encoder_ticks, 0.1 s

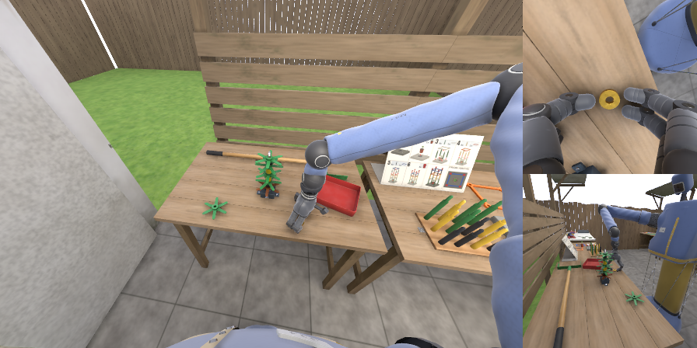R joints 104 37 -124 128 -61 -5 36, 558 -164 5, -3 3 -100, -77 64 4, 41, tips 0 -34 159, 15 30 161, -15 30 161. Torso joints 628. Base. Head 1 43. Camera 139 -4 688, 73 2 -68, 2 -100 0
3230,2465,632,3499,1350,1996,2454,41,0,-34,159,15,30,161,-15,30,161,628,0,0,2048,2062,2537

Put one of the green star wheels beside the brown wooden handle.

3233,2466,634,3502,1348,1999,2456,43,0,-35,159,15,32,160,-15,32,160,628,0,0,2048,2061,2538
